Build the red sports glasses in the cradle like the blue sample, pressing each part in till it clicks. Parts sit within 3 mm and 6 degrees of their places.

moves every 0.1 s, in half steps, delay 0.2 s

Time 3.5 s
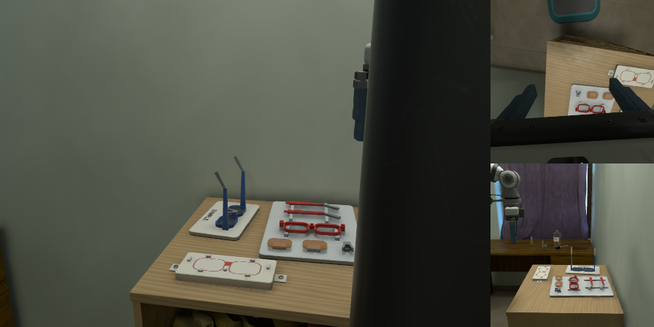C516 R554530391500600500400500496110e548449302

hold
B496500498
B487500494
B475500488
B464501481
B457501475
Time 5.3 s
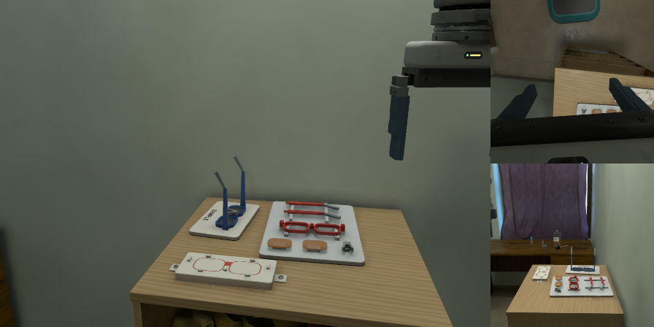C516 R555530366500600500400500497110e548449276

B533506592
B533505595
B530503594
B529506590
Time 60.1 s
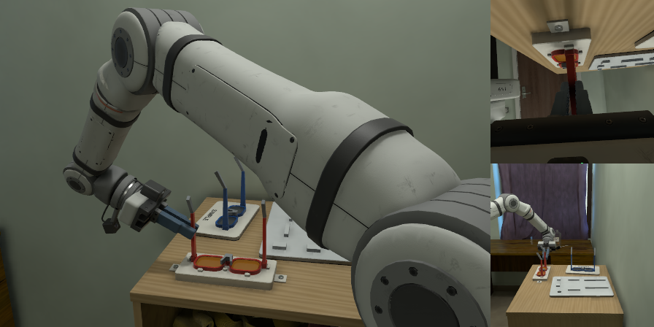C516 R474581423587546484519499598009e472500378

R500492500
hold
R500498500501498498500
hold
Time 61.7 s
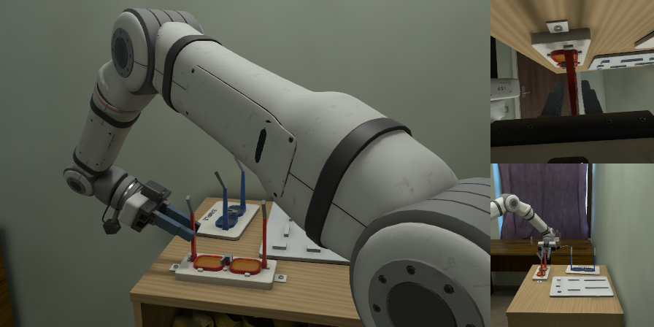C516 R474581424587546484519499598027e472500378

R456474508
R438460512501500502523
R433440513502500507500
R442428512503500511500
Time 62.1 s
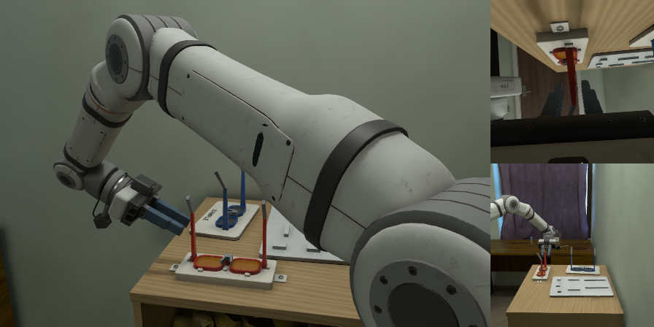C516 R468578425587546484519499598027e471502377

R465436506503500511500
R485458502502500509500
R496480501
hold
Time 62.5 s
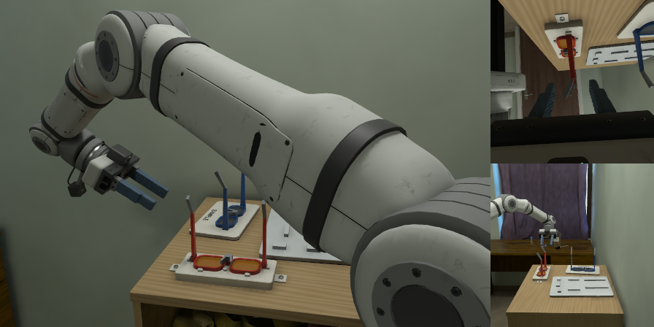C516 R458565427584553485519499598050e468501375

hold
hold
hold
hold
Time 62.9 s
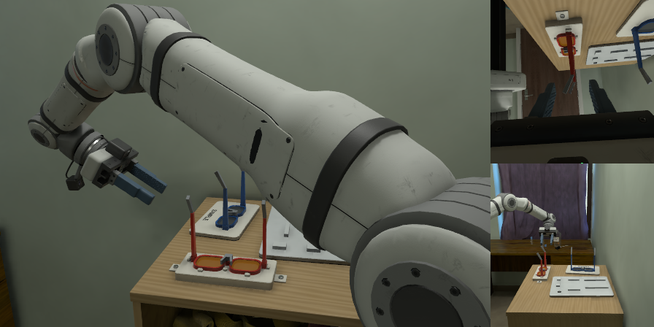C516 R457563427583553485519499598050e469499374

hold
hold
hold
hold
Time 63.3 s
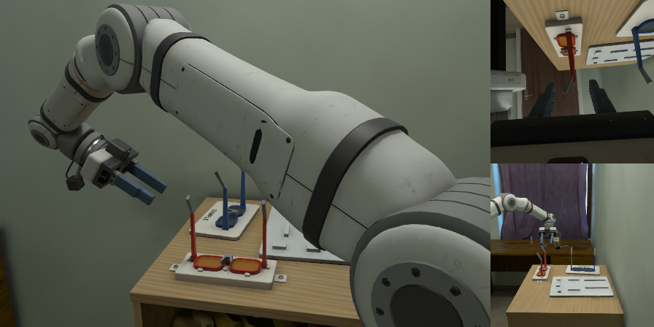C516 R457563427583553485519499598050e469499374

hold
hold
hold
hold
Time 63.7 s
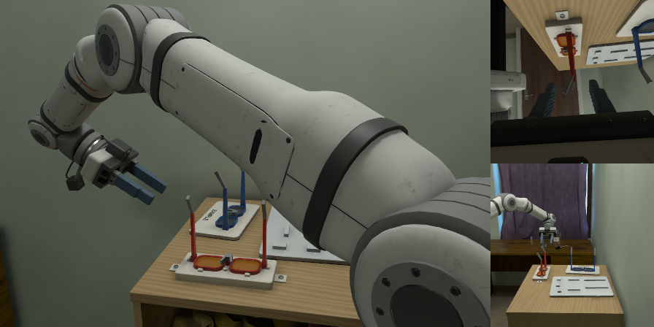C516 R457563427583553485519499598050e469499374

hold
hold
hold
hold
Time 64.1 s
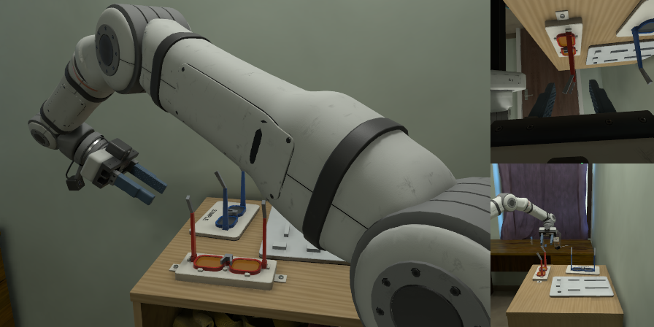C516 R457563427583553485519499598050e469499374

done
